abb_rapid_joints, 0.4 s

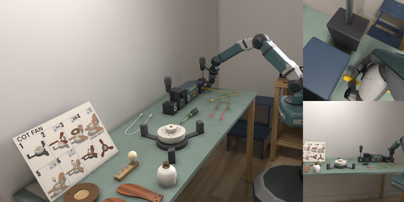R joints 31 39 83 42 91, 628 -301 31, 51 40 -76, -27 -77 -58, 0, tips 17 34 106, 19 54 108, 7 45 63. Torso joints 484. Base. Camera 464 1680 746, 27 -89 -37, -96 -25 -10
MoveAbsJ [30.9,38.8,83.4,41.5,90.8], vmax, fine, tool0;
g_MoveTo 0.1;
Set_thumb [16.6,34.0,106.4];
Set_index [18.8,53.5,108.3];
Set_middle [6.6,44.7,63.0];
Set_torso [484.0];
Set_base [0.0,0.0,0.0];

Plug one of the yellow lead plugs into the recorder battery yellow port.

MoveAbsJ [30.8,39.8,81.5,42.3,90.9], vmax, fine, tool0;
g_MoveTo 0.0;
Set_thumb [20.0,55.8,92.4];
Set_index [25.8,27.5,85.3];
Set_middle [6.6,44.7,63.3];
Set_base [0.1,0.0,0.0];
